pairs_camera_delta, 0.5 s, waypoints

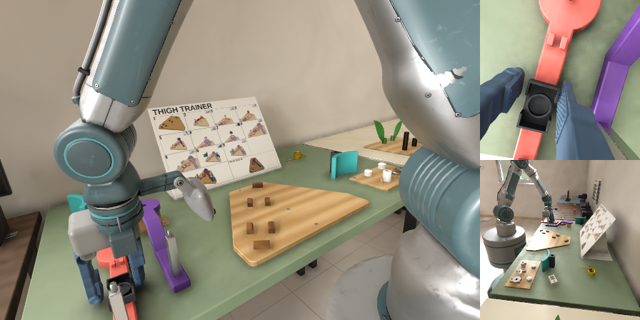R -180 201 421, -3 88 47, 87 -20 45, 46. Base. Camera 321, -7 -95 -29

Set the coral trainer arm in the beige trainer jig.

position x=-1 y=+0 z=+0 rotation rx=+0.0 ry=+0.0 rz=-0.2 grip=-19 | base forward=+0 left=+0 turn_left=+0.0
